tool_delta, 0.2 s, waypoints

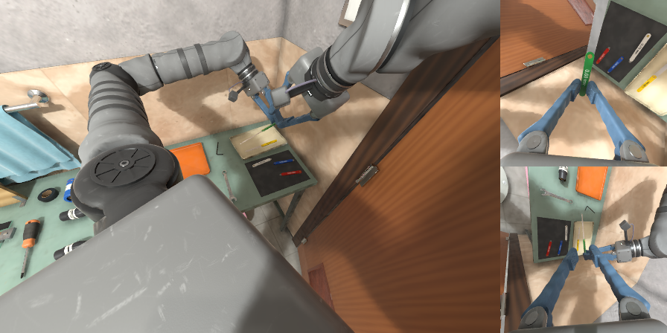R 74 246 355, -29 80 53, -58 -59 56, 24. L 96 370 507, 58 76 -30, -39 59 71, 13. Camera 638, 0 79 62, 100 0 0

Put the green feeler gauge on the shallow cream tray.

R500500500500500500500 L481567526482503507495
